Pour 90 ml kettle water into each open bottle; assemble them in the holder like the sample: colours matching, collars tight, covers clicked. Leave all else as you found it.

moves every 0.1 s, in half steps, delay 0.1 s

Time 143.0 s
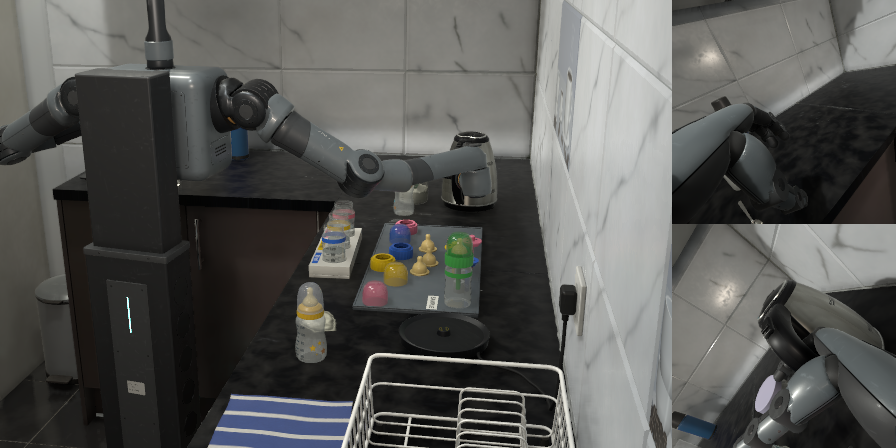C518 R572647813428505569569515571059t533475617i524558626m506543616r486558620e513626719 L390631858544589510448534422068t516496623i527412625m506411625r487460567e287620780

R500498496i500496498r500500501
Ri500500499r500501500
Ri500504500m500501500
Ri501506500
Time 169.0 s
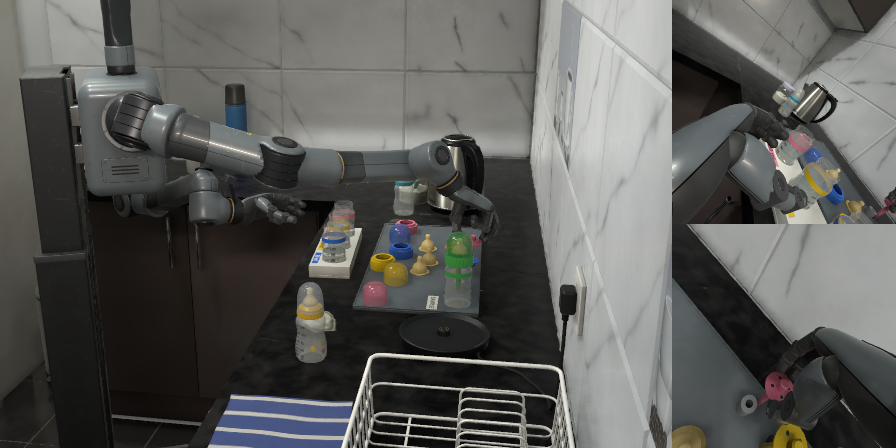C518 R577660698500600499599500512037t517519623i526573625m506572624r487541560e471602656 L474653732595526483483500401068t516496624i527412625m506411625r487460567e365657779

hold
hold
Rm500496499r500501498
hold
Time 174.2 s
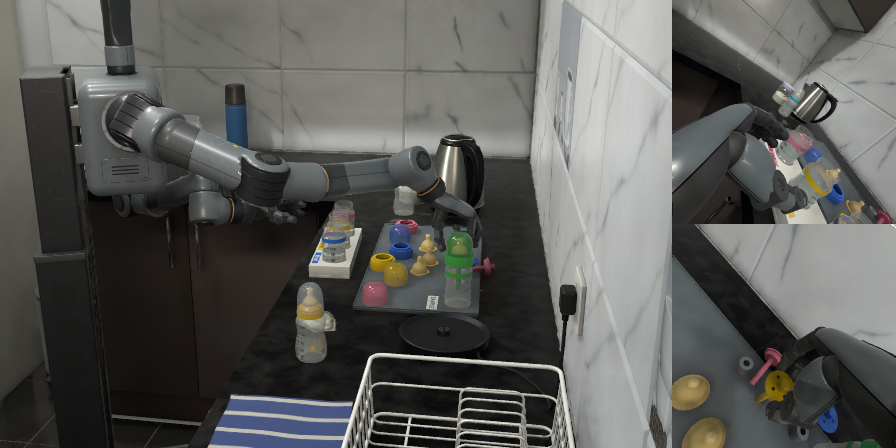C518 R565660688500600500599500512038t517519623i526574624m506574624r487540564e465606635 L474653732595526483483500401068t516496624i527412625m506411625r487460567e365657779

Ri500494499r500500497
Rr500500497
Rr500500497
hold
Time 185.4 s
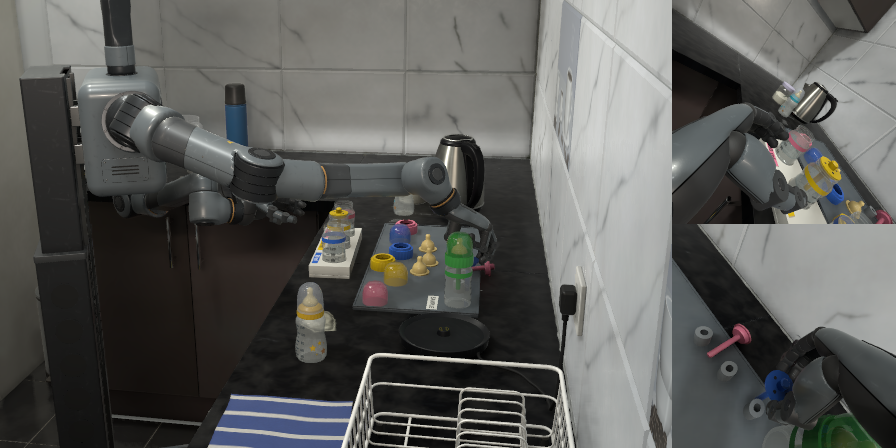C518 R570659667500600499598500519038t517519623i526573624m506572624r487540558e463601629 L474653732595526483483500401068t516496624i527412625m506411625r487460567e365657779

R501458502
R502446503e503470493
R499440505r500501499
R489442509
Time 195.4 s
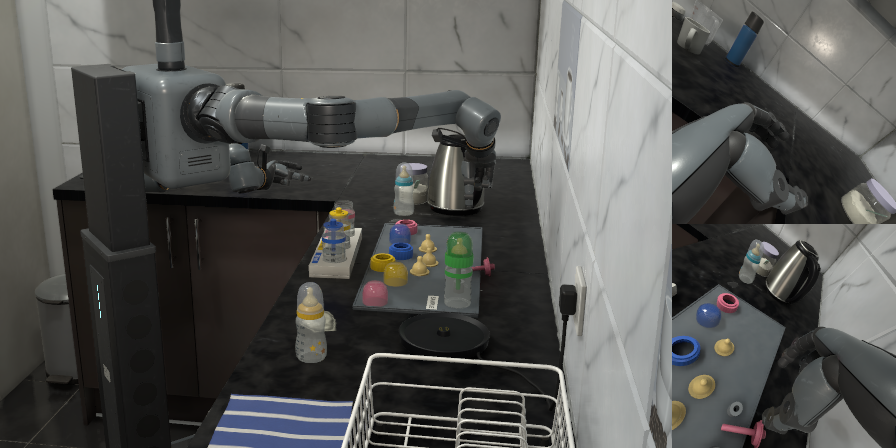C518 R579640703495599491523510597032t517513624i526579625m506544575r487540566e502583646 L474653823591525533534500406068t516496624i527412625m506411625r487460567e352650800

R552552455492472502500t500507500i500494500
R545568466494480501500t500497500
R535578477496486500500t500503499i499493498m500499498r500500499
R521570488t500503500i500499500m500499500r500500501
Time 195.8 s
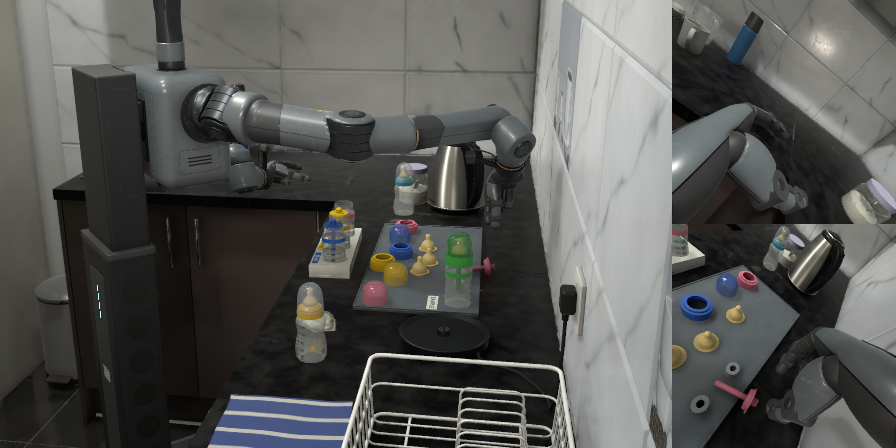C518 R589653695494599486505514599023t517519624i526571625m506544575r487540566e510593662 L474653823591525533534500406068t516496624i527412625m506411625r487460567e352650800

R510550494497498499500t500503500i500497500r500501500
R504526495i500502500m500500501r500500501
R501508497t500501500i500501500
R501500497i500502500
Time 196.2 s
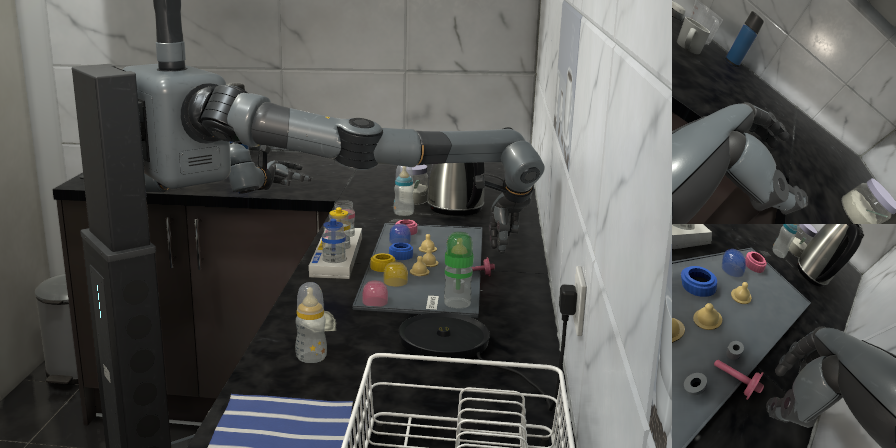C518 R591662694494599485503515599018t517522624i525569624m506543575r487540567e511596667 L474653823591525533534500406068t516496624i527412625m506411625r487460567e352650800

hold
R502500499500502500500
R500504500500512504500
R497510499501524509500
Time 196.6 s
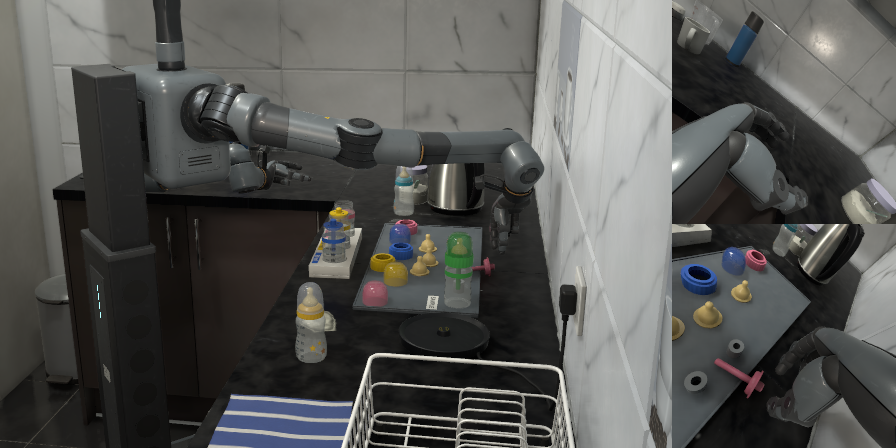C518 R591663693493599485504515599018t517523624i526570625m506543575r487540567e511596667 L474653823591525533534500406068t516496624i527412625m506411625r487460567e352650800

R498514501499528510500
R498516501499530510500e499498494
R497516499501530509500
R496516498501526509500
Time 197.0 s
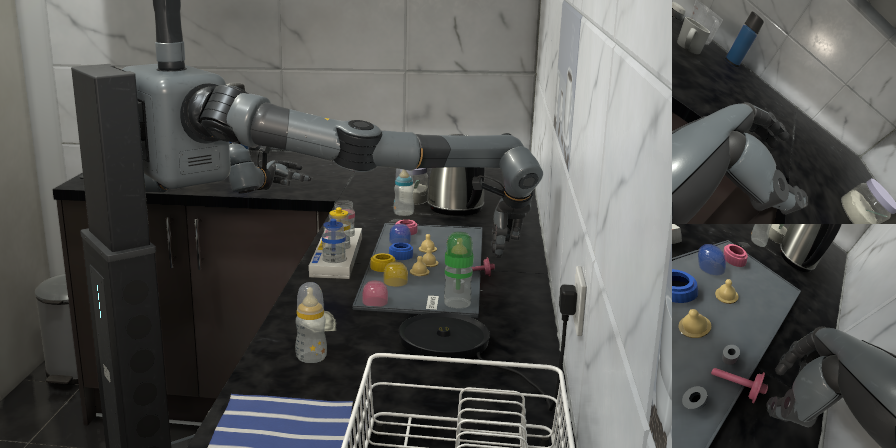C518 R591666693482598488527517595018t517523624i526570625m506543575r487540567e510596665 L474653823591525533534500406068t516496624i527412625m506411625r487460567e352649800

R496526500501516506500
R497532502
R496532500
R495526499
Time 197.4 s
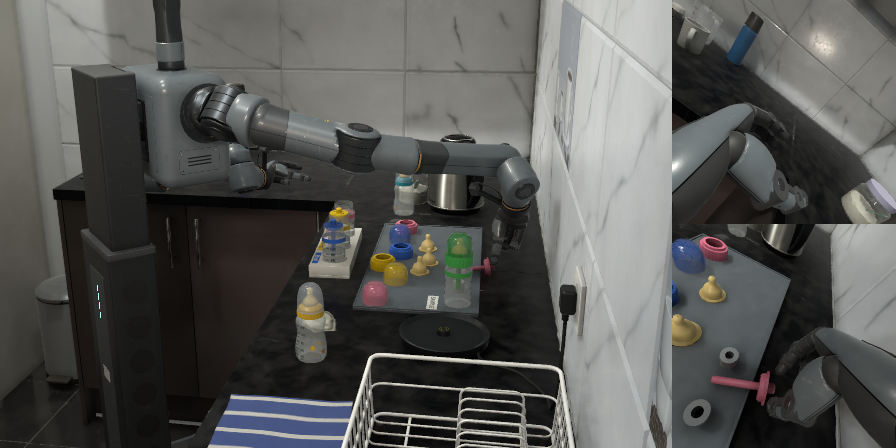C518 R590671694478597490533517593018t517523624i526570625m506543575r487540567e510599666 L474653823591525533534500406068t516496624i527412625m506411625r487460567e352649800

R497514499
hold
hold
hold
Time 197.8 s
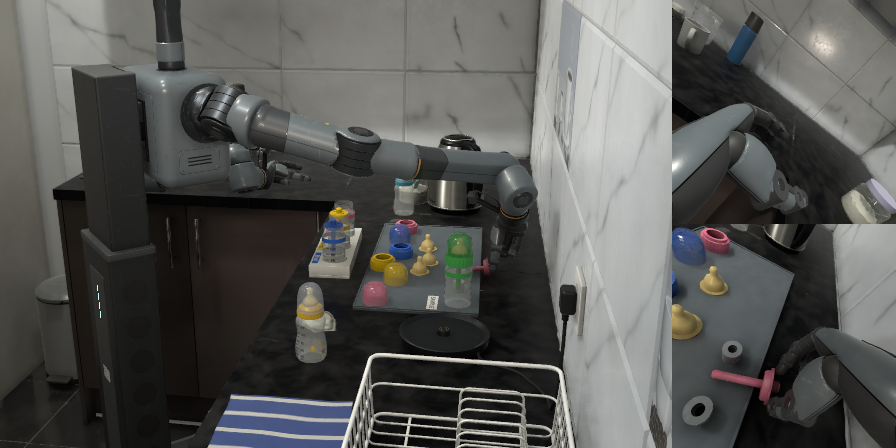C518 R589674693479597490533517593018t517523624i526570625m506543575r487540567e510600666 L474653823591525533534500406068t516496624i527412625m506411625r487460567e352649800

hold
hold
hold
Rt500503500i500498500
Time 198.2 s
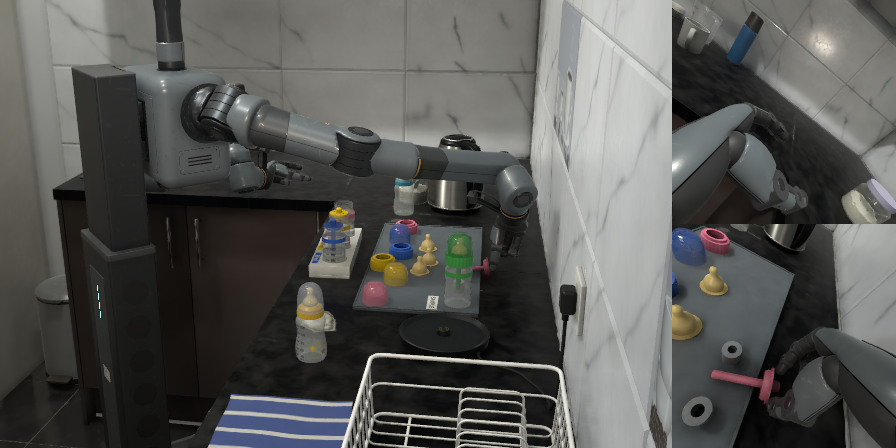C518 R589674693479597490533517593018t517523624i526570625m506543575r487540567e510600666 L474653823591525533534500406068t516496624i527412625m506411625r487460567e352649800

Rt500505500i500496500
hold
Rt500504500i500496500
Rt500504500i500496500
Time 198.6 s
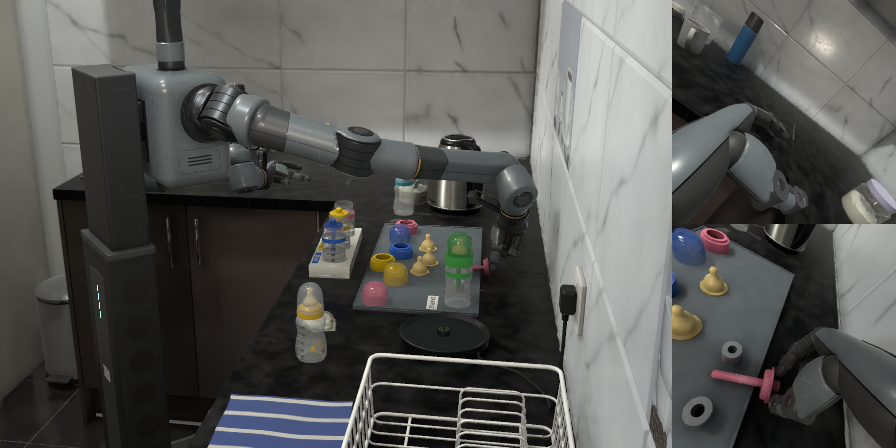C518 R589674693479597490533517593011t517527624i525566625m506543575r487540567e510600666 L474653823591525533534500406068t516496624i527412625m506411625r487460567e352649800

Ri500496500
Rt500504500i500496500
Rt500504500i500496500
Rt500504500i500496500
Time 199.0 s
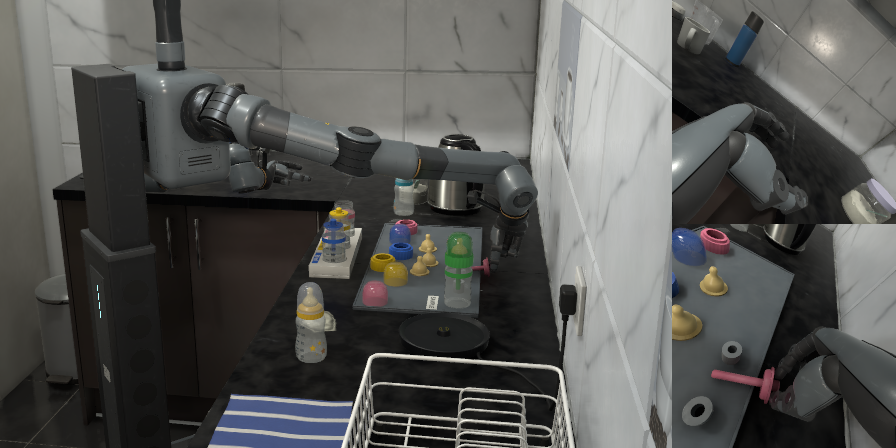C518 R589674693479597490533517593003t517532624i525561625m506543575r487540567e510600666 L474653823591525533534500406068t516496624i527412625m506411625r487460567e352649800

Rt500504500i500496500
Rt500501499i500498499
Rt501505498i500495498m500500498r500500498
Rt501509497i499492497m500500497r500500497
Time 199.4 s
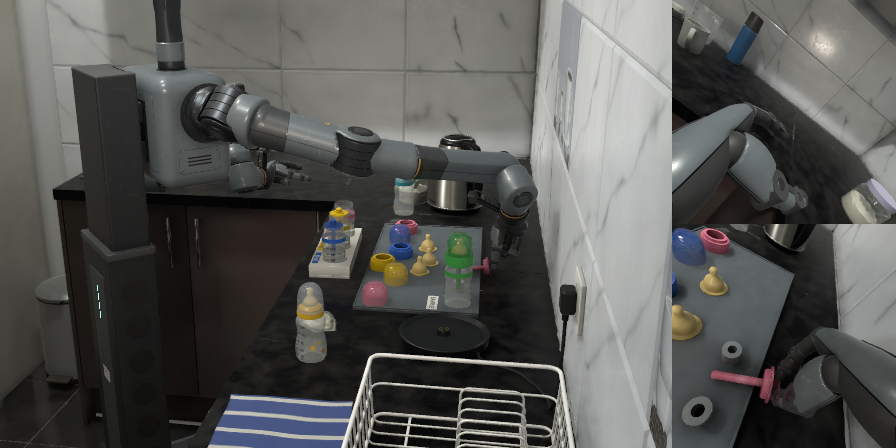C518 R589674693479597490533517593002t517533624i525559625m506543575r487540567e510600666 L474653823591525533534500406068t516496624i527412625m506411625r487460567e352649800

Rt501510497i499491497m500500497r500500497
R498500501m500500497r500500497
Rm500500497r500500497
R497500499m500500497r500500497
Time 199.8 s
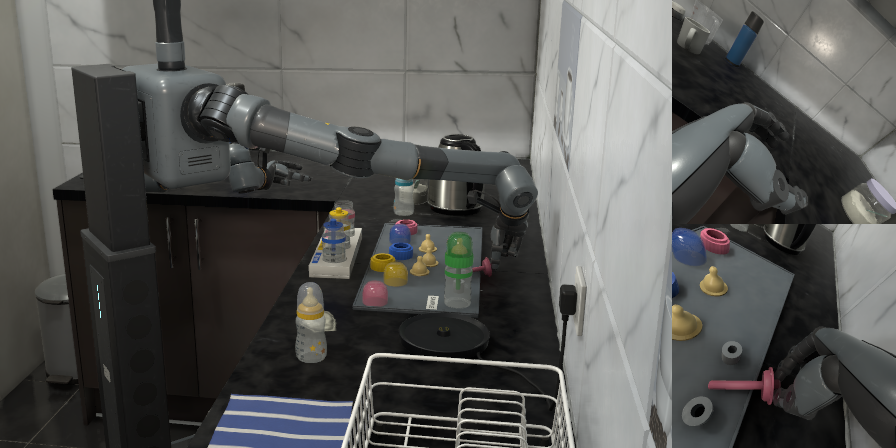C518 R589674693479597489533517593000t516535623i525558624m506544571r487540563e510600666 L474653823591525533534500406068t516496624i527412625m506411625r487460567e352649800

R497500499t503508498i499491497m500500497r500500497
hold
Rm500500497r500501497
hold
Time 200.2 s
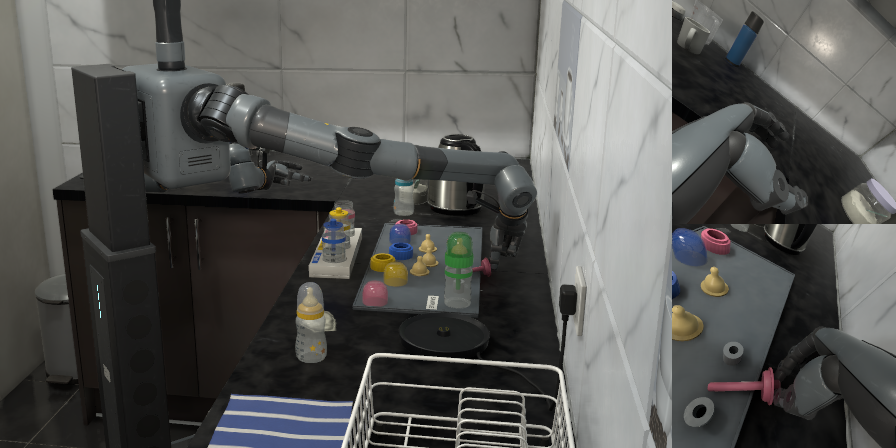C518 R589674693479597490533517593000t516535623i525558624m506544568r487540560e510600665 L474653823591525533534500406068t516496624i527412625m506411625r487460567e352649800

Rt503509498m500500497
Rm500501498r500501499
hold
hold
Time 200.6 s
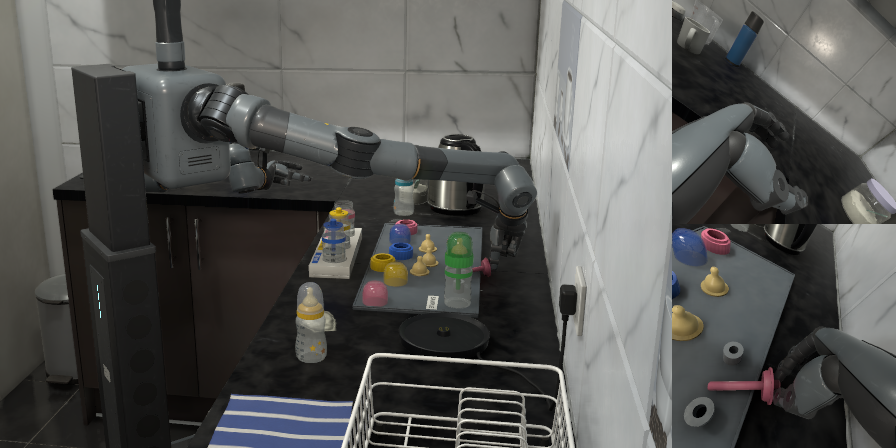C518 R589674693479597490533517593000t516535623i525558625m506544564r487541557e510600665 L474653823591525533534500406068t516496624i527412625m506411625r487460567e352649800

Rm500501499r500501499
hold
Rt503507498i499493497
Rt503504499i500496499
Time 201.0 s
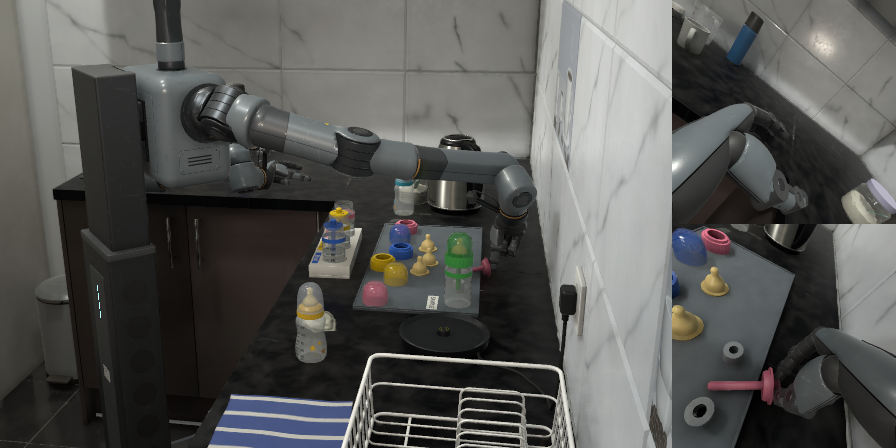C518 R589674693479597489533517593001t516535623i525558625m506545563r486543556e510600665 L474653823591525533534500406068t516496624i527412625m506411625r487460567e352649800

Rt503503499i500497499m500499502r500500502
Rt502503499m500499503r500499503
R499494498m500499503
R499488498
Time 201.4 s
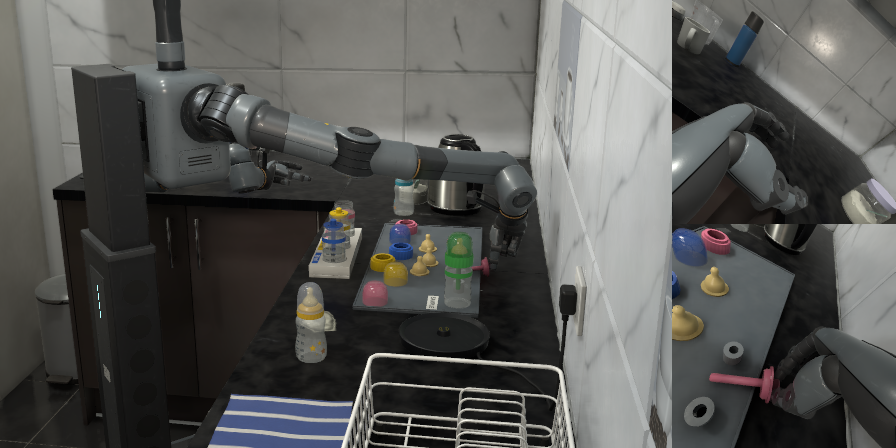C518 R589674693479597489533517593002t517534623i525559625m506544566r487542559e509600665 L474653823591525533534500406068t516496624i527412625m506411625r487460567e352649800

R497474499
R491458501t501504499i500495498
R483440503500502496500t501505499
R476426507499504487500
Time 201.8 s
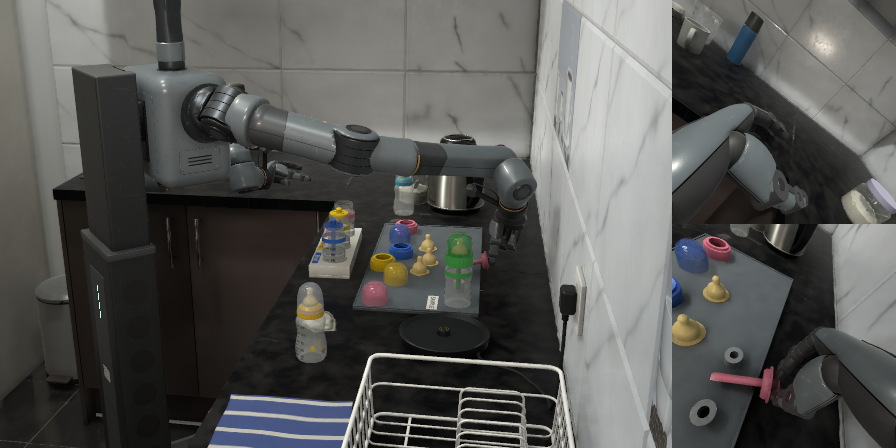C518 R588667693479597489533517593001t517534623i525559624m506544567r487542559e507595657 L474653823591525533534500406068t516496624i527412625m506411625r487460567e352649800

R471428510498506478500
R472442515496508470500e453434423
R474458518496508467500t501506498i500494498m500500499r500500499e456432443 L500500500
R476468522497508464500t501507498i499493498m500501498r500501498e455438452
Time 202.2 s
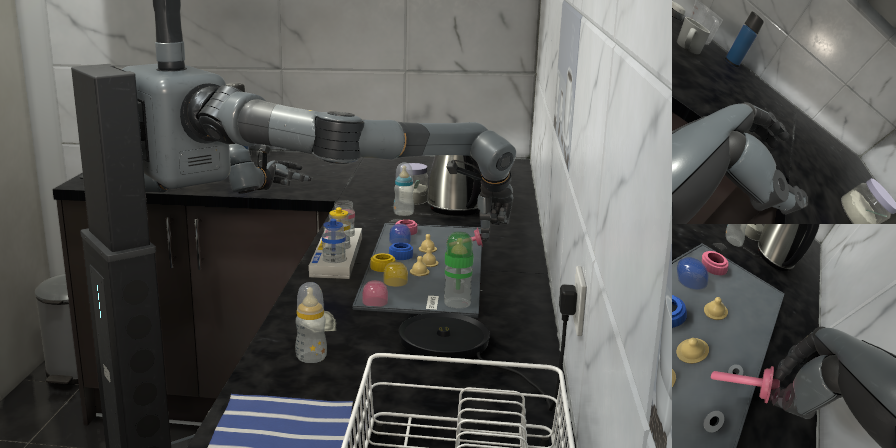C518 R583653695498599487541513590001t517534623i525559624m506544567r487542559e497582641 L474653823591525533534500406068t516496624i527412625m506411625r487460567e352650800

R477474521497508464500e458450462
R476478519498508466500t501507498m500500498
R478480518498508466500t501508498i499492497m500500499r500500499
R480482517495508465500t502509498i499491497m500500499
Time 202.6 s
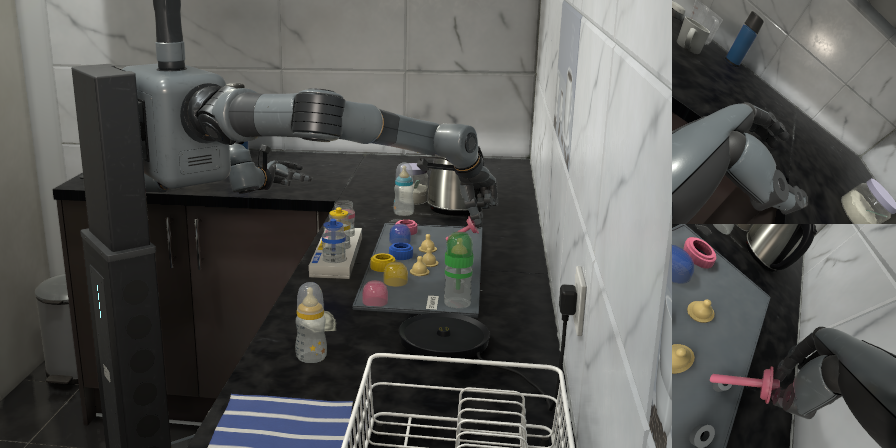C518 R580647699523596483549503587001t517534623i525559624m506545564r486543557e489572634 L474653823591525533534500406068t516496624i527412625m506411625r487460567e352650800

R481482519495508465500
R480482521495508465500i499491497
R481482519497508464500
R483482518497508464500
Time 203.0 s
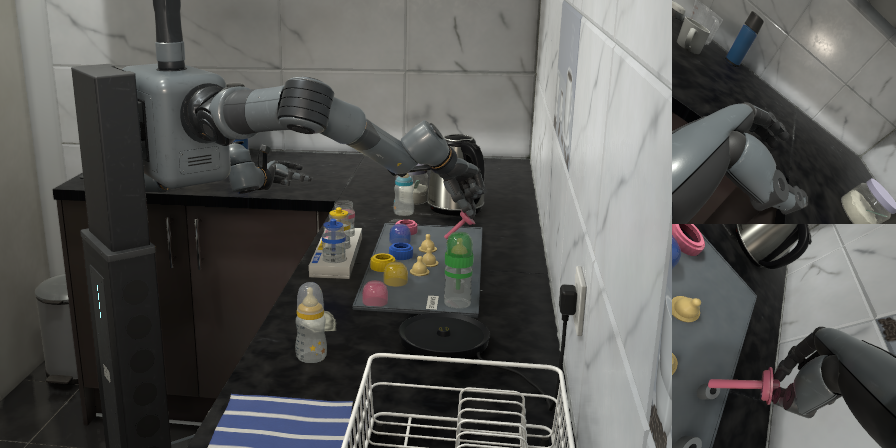C518 R576642704549584477554491584000t516535623i525558625m506545564r486542557e485569632 L474653823591525533534500406068t516496624i527412625m506411625r487460567e352650800

R484482517496508463500
R485482518496508463500e498526492
R487480517496508463500e501538495
R487482517496510463500e507544496
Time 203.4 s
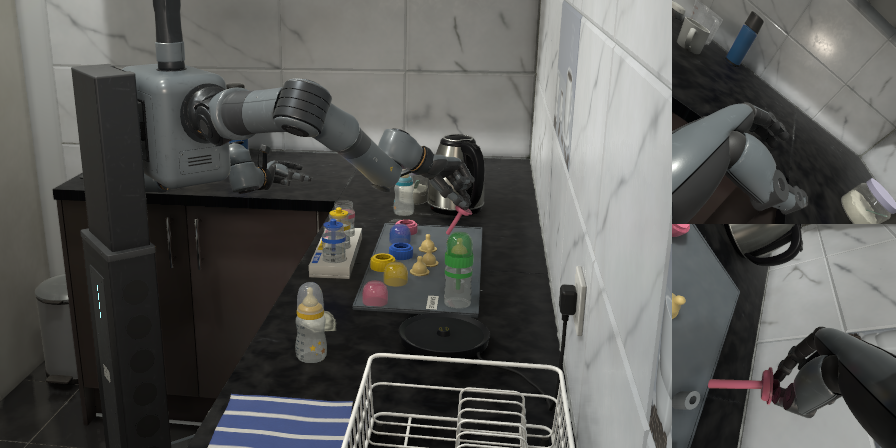C518 R573638707566570472555481581000t516535623i525558625m506545564r486542557e485574630 L474653823591525533534500406068t516496624i527412625m506411625r487460567e352650800

R488482514496508467500
R488486512496506474500
R494492506497504483500
hold
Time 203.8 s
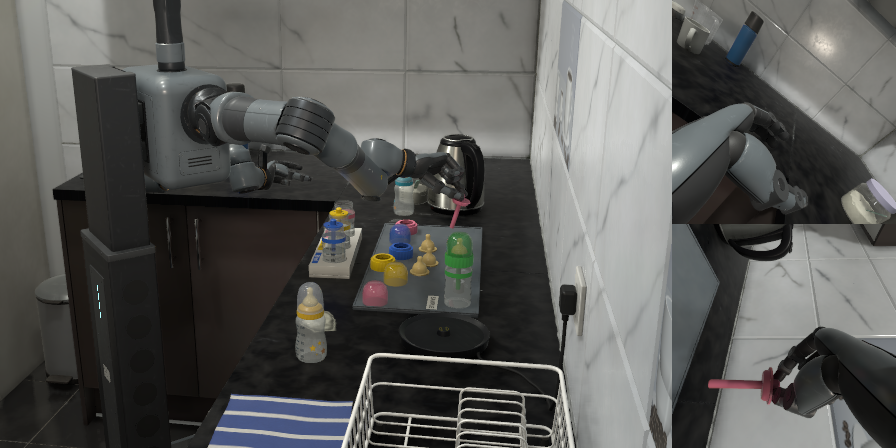C518 R571634709578553467554470579000t516535623i525558625m506545564r486542557e486581630 L474653823591525533534500406068t516496624i527412625m506411625r487460567e352650800

R500500500
hold
R499500503
L498500501
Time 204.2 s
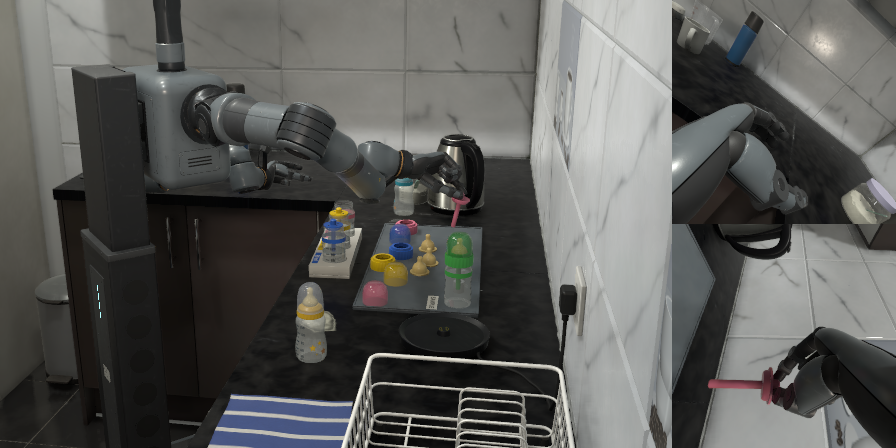C518 R571634710579552467553470579000t516535623i525558625m506545564r486542557e486581630 L474653823591525533534500406068t516496624i527412625m506411625r487460567e352650800

R500500500
R490498503501500497500
R472496515
R450494530500502496500
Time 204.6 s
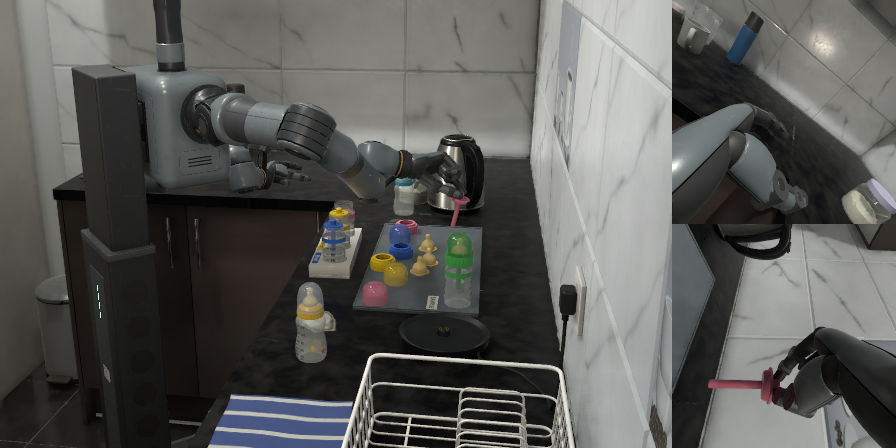C518 R570634710579551467553469579000t516535623i525558625m506545564r486542557e486582630 L474653823591525533534500406068t516496624i527412625m506411625r487460567e352650800

R435492539499502494500t503509497
R426492545499502494500
R424492544499502494500
R424490544500502493500t503507498i499492497
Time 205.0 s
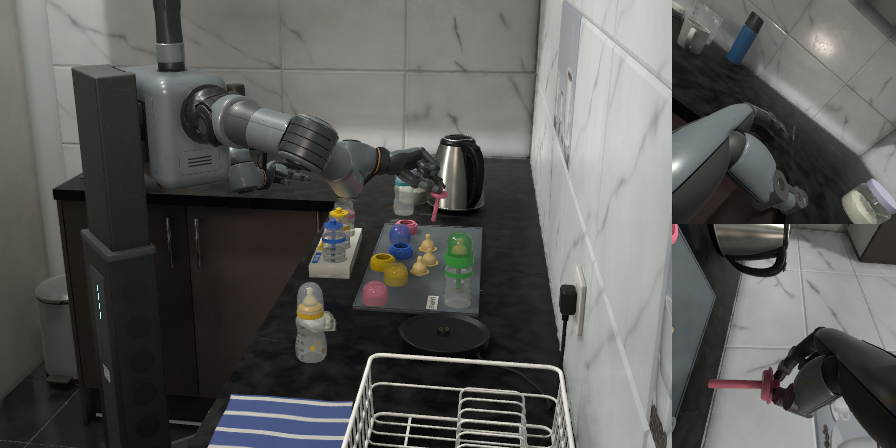C518 R553632720581547465553467578000t517535623i525558625m506545564r486542557e488592632 L474653823591525533534500406068t516496624i527412625m506411625r487460567e352650800

R425490543500502493500t503504499i500495498e514566527
R424490544499502494500t502503499i499496499m500500501r500500501e516572537
R425490546499502494500t502504499m500500502r500500502e515578545
R425492546499502494500t501506498i499495498e516580553
